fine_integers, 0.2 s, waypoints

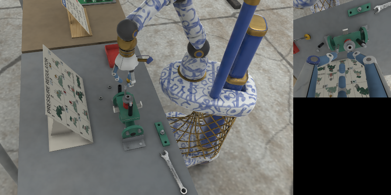R 366 326 264, 0 0 -100, 35 94 0, 31, tips 0 -24 147, 20 12 147, -20 12 147. Base. Camera 221 1095 1063, 4 -65 -76, -99 -14 7
36622,32586,26373,5520,30905,9,3079,0,-2357,14684,2025,1153,14668,-2018,1169,14669,0,0,0

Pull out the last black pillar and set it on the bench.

34517,37433,25747,7928,30376,4,3086,0,-2366,14683,1973,1150,14669,-1966,1158,14666,12,4,-3
